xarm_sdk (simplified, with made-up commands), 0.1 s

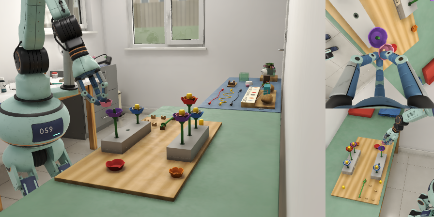R 492 -25 192, 38 14 -91, 72 -66 20, 1, tips 0 -9 146, 8 4 147, -7 4 147. Base. Camera 1316 -598 406, -67 70 -25, 73 68 -3
arm.set_servo_cartesian([492.4, -24.5, 191.8, 167.7, -20.6, 52.0])
arm.set_gripper_position(8)
arm.move_thumb(0.0, -8.8, 146.0)
arm.move_index(8.5, 4.3, 146.9)
arm.move_middle(-6.8, 3.7, 146.7)
base.move(0.0, 0.0, 0.0)

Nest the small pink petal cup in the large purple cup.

arm.set_servo_cartesian([492.6, -2.4, 187.4, 167.2, -19.9, 52.2])
arm.set_gripper_position(0)
arm.move_thumb(0.0, -6.7, 145.7)
arm.move_index(4.1, 1.9, 144.4)
arm.move_middle(-2.8, 2.5, 144.7)
